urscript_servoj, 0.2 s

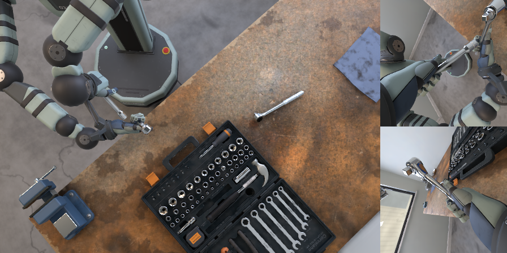R joints 79 0 81 59 -1 -55 20, 428 223 142, -80 52 30, 35 81 -46, 0, tips 54 81 66, 19 36 48, 4 36 44, -10 35 41. L joints 159 11 36 95 44 -80 133, 421 102 257, 24 -48 -85, 78 -43 46, 0, tips 46 -84 66, 19 -38 47, 4 -37 44, -10 -36 40. Torso joints 726. Camera 568 378 984, -11 -1 -99, -6 100 0
servoj([1.3737, 0.0020, 1.4180, 1.0303, -0.0201, -0.9657, 0.3508]) # right
rq_move(255) # right
set_thumb([0.054, 0.081, 0.066]) # right
set_index([0.019, 0.036, 0.048]) # right
set_middle([0.004, 0.036, 0.044]) # right
set_ring([-0.010, 0.035, 0.041]) # right
servoj([2.7675, 0.1972, 0.6356, 1.6609, 0.7673, -1.4043, 2.3134]) # left
rq_move(255) # left
set_thumb([0.046, -0.084, 0.066]) # left
set_index([0.019, -0.038, 0.047]) # left
set_middle([0.004, -0.037, 0.044]) # left
set_ring([-0.010, -0.036, 0.040]) # left
set_torso([0.726])

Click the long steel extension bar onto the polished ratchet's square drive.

servoj([1.3819, -0.1033, 1.4217, 0.8550, 0.0038, -1.0977, 0.3830]) # right
set_thumb([0.054, 0.080, 0.067]) # right
set_index([0.019, 0.038, 0.047]) # right
set_middle([0.004, 0.038, 0.044]) # right
set_ring([-0.010, 0.037, 0.039]) # right
servoj([2.7527, 0.2234, 0.6743, 1.6826, 0.7377, -1.3776, 2.2909]) # left
set_index([0.019, -0.040, 0.046]) # left
set_middle([0.004, -0.039, 0.044]) # left
set_ring([-0.011, -0.038, 0.039]) # left
